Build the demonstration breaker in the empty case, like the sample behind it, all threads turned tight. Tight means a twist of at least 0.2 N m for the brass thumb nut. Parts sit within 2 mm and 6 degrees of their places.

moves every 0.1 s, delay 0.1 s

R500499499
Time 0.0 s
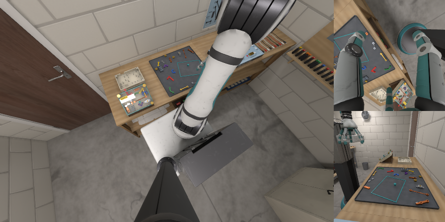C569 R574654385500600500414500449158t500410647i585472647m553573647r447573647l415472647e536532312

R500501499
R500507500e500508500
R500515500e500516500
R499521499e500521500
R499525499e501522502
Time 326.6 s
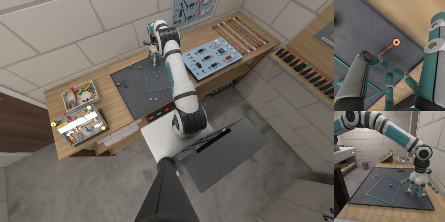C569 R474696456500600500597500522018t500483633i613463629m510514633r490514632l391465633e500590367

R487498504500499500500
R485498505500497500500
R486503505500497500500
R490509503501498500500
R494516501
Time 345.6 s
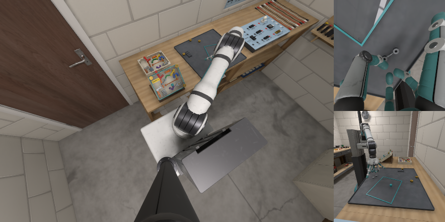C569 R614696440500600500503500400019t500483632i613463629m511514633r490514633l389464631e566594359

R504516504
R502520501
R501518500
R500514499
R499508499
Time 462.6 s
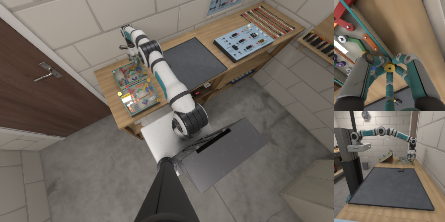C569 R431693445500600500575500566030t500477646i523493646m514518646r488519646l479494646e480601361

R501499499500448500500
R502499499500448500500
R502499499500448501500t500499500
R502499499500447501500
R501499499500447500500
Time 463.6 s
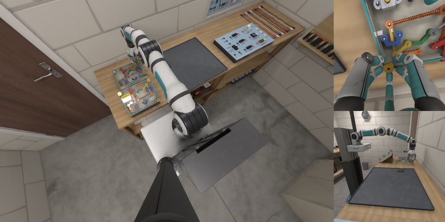C569 R431693445500600500410500543033t500475647i524493647m515520647r486520647l477493647e480601361

R502499499500448500500
R501498499501448501500
R501499499500448501500
R501499499500448500500
R502499499501448500500
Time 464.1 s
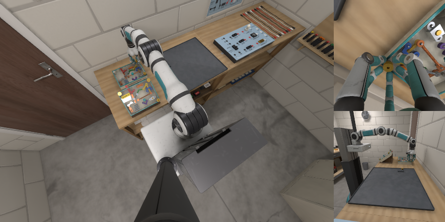C569 R431693445500600500414499448033t500475647i524493647m515520647r486520647l477493647e480601361

R501499499501448500500
R501498499500448500500
R501499499500448500500t500503500i497501500m498498500r502497500l503501500
R502499499500448500500t500505500i495501500m497496500r503495500l505501500
R502499499500454500500t500505500
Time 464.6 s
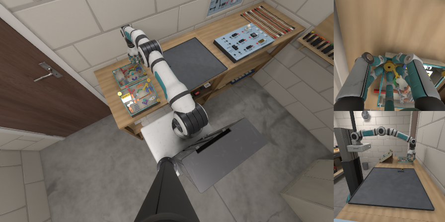C569 R431694445500600500496500400031t500476647i523493647m514519647r487519647l478493647e480601361

R501499499500474500500t500505500i495501500m497496500r504495500l505501500
R501499499t500500499i495502500m497496500r504495500l505502500
Ri499500500m497496500r504495500l505502500
R501499499500500501500t500501499i498500499m499498499r501498499l501501499
Rt500507498i492502496m496494496r504494495l507502496
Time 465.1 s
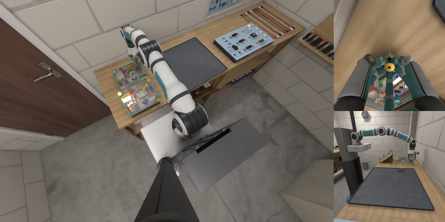C569 R431693445500600500529500404021t500478646i520494648m511515648r491513648l483494648e480601361

Rt500510496i486504493m493490493r507490492l511504493
R501499499500507500500t500510495i485505492m492489492r508489492l513505492
R501499499500526500500
R501498499500544500500t500509496r507489493l512504493
R502498499500551500500t500510496i485505492m492488493r508488492l513504493
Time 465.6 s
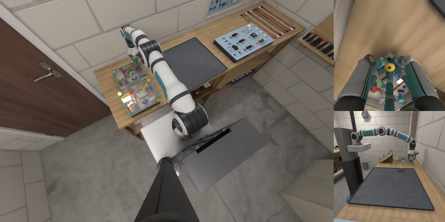C569 R431694445500600500503500400018t500481646i519494647m510514646r491513646l484495646e480601360

R502498499500552500500t500512494i482506490m491486491r509486490l515505491
R502498498500553500500t500513493i481506489m490485490r510484489l517506490
R502498498500553500500l517507490
R502498498499552500500
R502498497499552500500t500513493r511485489
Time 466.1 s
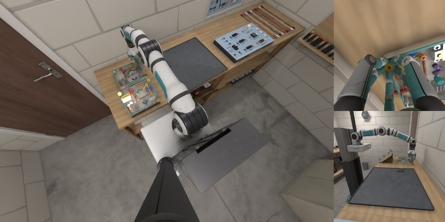C569 R431694445500600500418500443018t500481646i518495647m509514646r491513646l484494646e480601360

R502498497500553500500
R502498497500553500500
R502498497500552500500
R501498497499552501500
R501498496499552501500
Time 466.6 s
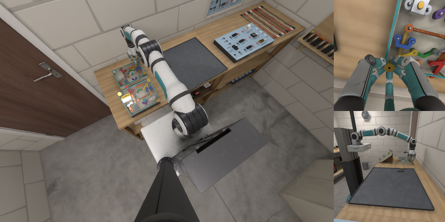C569 R431694445500600501407500537018t500482646i518495647m509515646r491513647l483495646e480601360

R501498496500553500500
R500498496500553500500
R500498497499552500500
R500498497499552500500t500513493m492483490r510484489l517507489
R500498497500552500500
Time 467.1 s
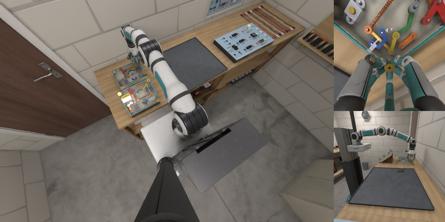C569 R431694445500600500481500598018t500482646i518495647m509515646r491514647l484495646e480601360

R499498497500552501500
R499498497500553501500
R499498497500553500500
R499498498500552500500
R499498498500552501500
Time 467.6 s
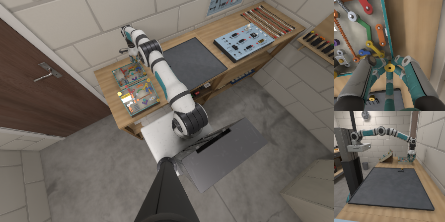C569 R431694445501600500572500570018t500482646i518495647m510515647r491514647l484496646e480601360

R499498498500552501500
R499498498500552500500i481506489l516506490
R499498499500553500500
R500498499500553501500m490484489r509482489l515505491
R500498499500552501500
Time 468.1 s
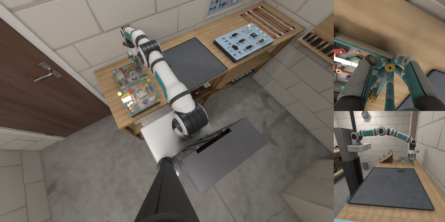C569 R431694445500600500598500478019t500482646i518494647m512514647r493515647l484498646e480600361

R501498499500551500500i482511488m487486489r504480489l515501492
R500497498500535500500i485515489m484488490r502479490l516497492
R500497498500514500500i487519489m482491490r499478490l517493492
Rt500513492i488520489m482492490r498477490l518491492
hold
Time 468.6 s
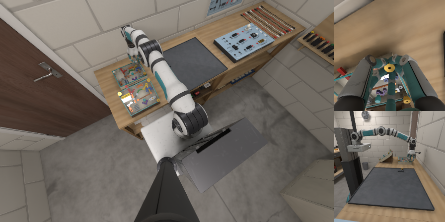C569 R431694445500600500568500427018t500482646i515489646m514511646r496517646l484501645e480601360

Rt500512494i489517491m485492492r503482491l516493493
R500497498500501501500t500505498i494505497m494497497r501493497l507498497
Rt500500501i500499500m501500500r501500500l500501500
Rt500499500r500501500l499501500
R500498499500500500500i501501500m500501500r499500500l499500500
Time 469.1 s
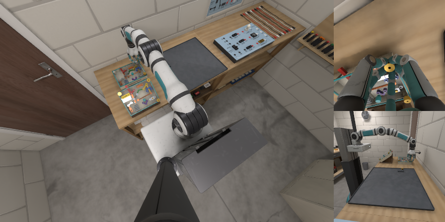C569 R431694445500600500568500426021t500481647i517488647m515512647r497518647l483501646e480600360

Rt500499499i500501499r498500499
Rt500498499i502501499m500502499r497501499l498499499
Rt500494500i506500499m502506499r493504500l494496500
Rt500494500i509501499m502509499r490507500l492494500
Ri507502500m501508500r491504500l494493501
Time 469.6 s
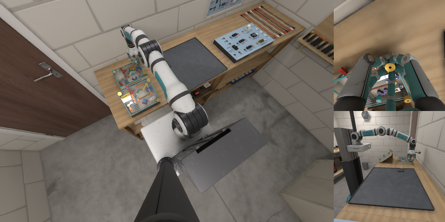C569 R431693445500600500568500426029t500476646i520489646m516516646r492520646l479499645e480601361

R502499499m500505500r494501500
Ri501502501m499502501l498497501
hold
hold
R502495499r500499500l500499500
R502490499
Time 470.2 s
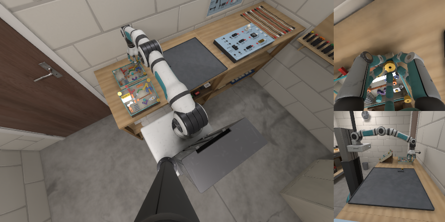C569 R431693445500600500568500426038t500474646i526491647m516522647r484523646l474493647e480600360

R501485499
R501483499t500501501i498501500m499498500l502500500
R504484499500498500500t500501500i497501499m498498499r500499500l502501499
R508486500500494500500t500505498i491503496m494493496r504494497l508503497
R514491500500485500500t500501500i499500500m499499500r501498500l501500500
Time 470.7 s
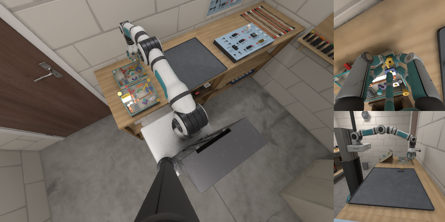C569 R432686445500600500569500428035t500474646i524492646m515521646r485521646l476492646e481594360

R518496500500476500500t500503499i496501499m498497499r502497499l504501499
R520499500500467500500t500498501i504499502m502502502r498502502l497499502
R521500501500460500500r499501501
R522501501500457500500
R521501501500455500500
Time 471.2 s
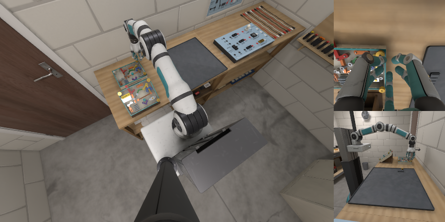C569 R441685446500600500597500478032t500475646i523492646m514519646r486520646l477493647e486587360

R520500500500454500500
R520500500500454500500
R519500500500455500500
R518501500500455500500
R518500501500454500500
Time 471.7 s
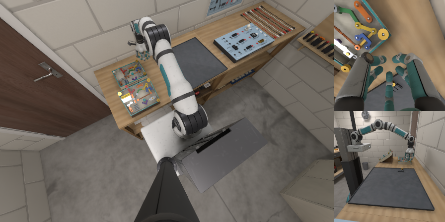C569 R451686446500600500581500559033t500475646i524492647m514519647r486520646l477492647e490583360

R518500500500454500500
R517500500500455500500
R518500501500455500500
R518500501500454500500
R518500500500454500500
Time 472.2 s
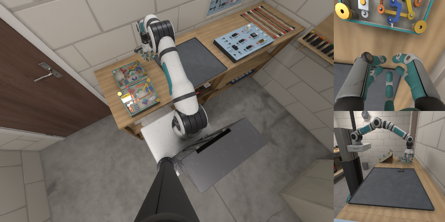C569 R461686447500600500507500600033t500475646i524492647m514519647r486520646l477492647e495580361

R518500500500455500500
R519501500500455500500
R519501500500454500500
R520501501501455500500
R521502501500457500500
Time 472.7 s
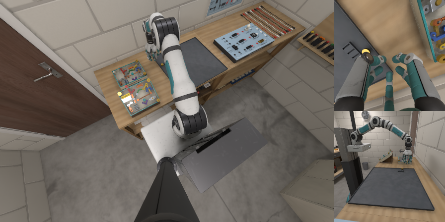C569 R471687448500600500429500570033t500475646i524492647m514519647r486520646l477492647e499577361

R520502500500460500500
R518504500500466500500
R516504500500473500500
R513506500500482500500
R509507499501491500500
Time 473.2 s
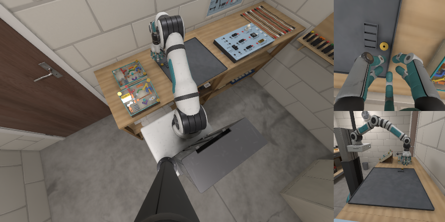C569 R480690448500600500401500514033t500475646i524492647m514519647r486520646l477492647e503577362

R504506499501496500500
hold
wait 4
R500499499
hold
hold
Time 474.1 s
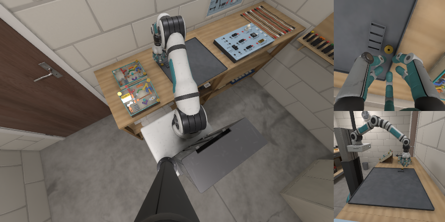C569 R481692448500600500400499508033t500475646i524492647m514519647r486520646l477492647e504577363

R502501497t500501500i499500500l501500500
R505503494t500502499i496501498m497497498r502497499l505501498
R510505492t500501500i499500500m499500500r500500501l501500500
R512506491
R511509491i501500501m501501501
R509511493
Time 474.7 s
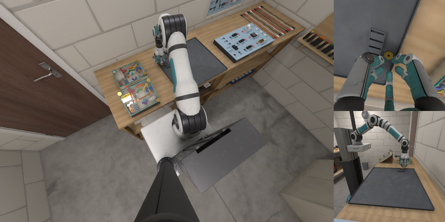C569 R485695445499600500400499508031t500476646i523492646m513519646r486519647l478493646e505575362

R506513495l499500500
R502512498
R501508499
R500503499
R500501499
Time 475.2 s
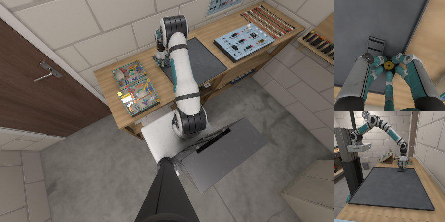C569 R487701444499600500400499508031t500476646i523493647m514519646r486520647l477493647e506578363

Rt500501500i498501500m499499500r502498499l502501500
Rt500504500i495502500m498497500r504495499l505502500
Rm498497501
R501499499t500504500r502497500
Rt500502499i496501498m498497498r502497498l504501498
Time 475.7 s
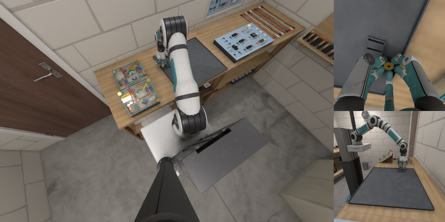C569 R487701444499600500400499508023t500479646i519494647m511516646r489516646l481494647e506578363

Rt500505497i491503495m496494495r504494496l509503495
Rt500506496i490503494m494492494r505492495l511503494
R499499502m495493496r504494496l510503495
R498499504i490503495m495492495r505493496l511503494
R497499508t500506497
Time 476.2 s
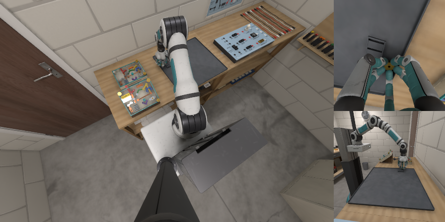C569 R487701444499600500400499508019t500481645i517495645m510515645r490513645l482494646e505579364

R497498512
R498499515500499500500
R499499516
R500499514500500500500
R501499511r505493495l511504494
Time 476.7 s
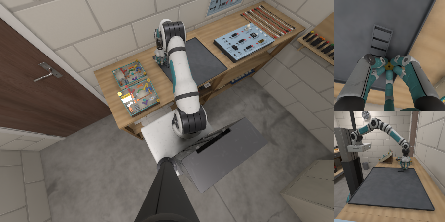C569 R486701452500600500400500508019t500481645i517495646m510514645r490513645l482494646e505587367

R501499506
R500499503t500504498i492502496m496494497r504495497l508503496
Rt500501499i497501499m499498499r501498499l503501499
Rt500499500i501500500m500501500r499500500l500499500
R501499499r499501500l499500500
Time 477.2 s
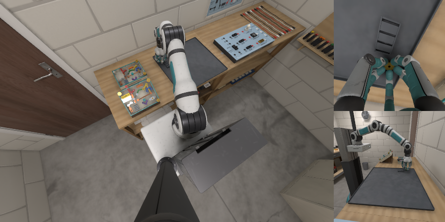C569 R486701455500600500400500508020t500480645i518495646m511515645r490514645l482494646e505589367

Rm500501500l499500500
Rt500499500i501500500m501501500r499501500
Rt500497500i503499500m502502500r499502500l498499500
Rr499502500
Rr498502500l497499500
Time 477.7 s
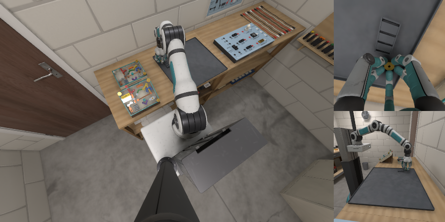C569 R486701455500600500400500508025t500478645i520494646m512517646r489516645l480494646e505589367

Rt500499501i502499501m502502501r498503501l497499500
Rt500499501i502499500m502502501r498503501
R500501499t500498501r498503501l498499500
R500502499i502499500m501502500
R500503499
